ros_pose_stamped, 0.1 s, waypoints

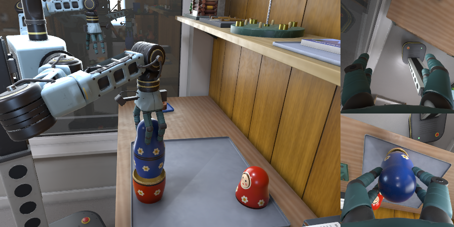R 226 -447 234, 0 0 -100, 16 99 0, 58, tips 19 -37 131, 19 37 131, -19 38 131, -19 -38 131. L 363 326 337, 0 0 -100, 0 -100 0, 112, tips 19 66 131, 19 -66 131, -19 -66 131, -19 66 131. Base. Camera -102 -1002 588, 53 74 -41, 82 -58 2
right_pose: {position: {x: 0.2260, y: -0.4471, z: 0.2339}, orientation: {x: -0.078, y: -0.997, z: -0.002, w: 0.001}}
right_gripper: {position: 0.0579}
right_thumb: {thumb_x: 0.0188, thumb_y: -0.0372, thumb_z: 0.1307}
right_index: {index_x: 0.0186, index_y: 0.0369, index_z: 0.1312}
right_middle: {middle_x: -0.0186, middle_y: 0.0383, middle_z: 0.1313}
right_ring: {ring_x: -0.0186, ring_y: -0.0385, ring_z: 0.1308}
left_pose: {position: {x: 0.3631, y: 0.3259, z: 0.3366}, orientation: {x: -1.000, y: 0.000, z: 0.001, w: 0.000}}
left_gripper: {position: 0.1117}
left_thumb: {thumb_x: 0.0186, thumb_y: 0.0661, thumb_z: 0.1311}
left_index: {index_x: 0.0186, index_y: -0.0661, index_z: 0.1310}
left_middle: {middle_x: -0.0186, middle_y: -0.0662, middle_z: 0.1310}
left_ring: {ring_x: -0.0186, ring_y: 0.0661, ring_z: 0.1310}
base: {forward: 0.0000, left: 0.0000, turn_left: 0.000}

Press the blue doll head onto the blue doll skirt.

right_pose: {position: {x: 0.2260, y: -0.4471, z: 0.2239}, orientation: {x: -0.074, y: -0.997, z: -0.002, w: 0.000}}
right_gripper: {position: 0.0426}
right_thumb: {thumb_x: 0.0183, thumb_y: -0.0265, thumb_z: 0.1297}
right_index: {index_x: 0.0186, index_y: 0.0199, index_z: 0.1290}
right_middle: {middle_x: -0.0186, middle_y: 0.0202, middle_z: 0.1291}
right_ring: {ring_x: -0.0186, ring_y: -0.0215, ring_z: 0.1287}
left_pose: {position: {x: 0.3629, y: 0.3255, z: 0.3364}, orientation: {x: -1.000, y: 0.000, z: 0.001, w: 0.000}}
base: {forward: 0.0000, left: 0.0004, turn_left: 0.000}
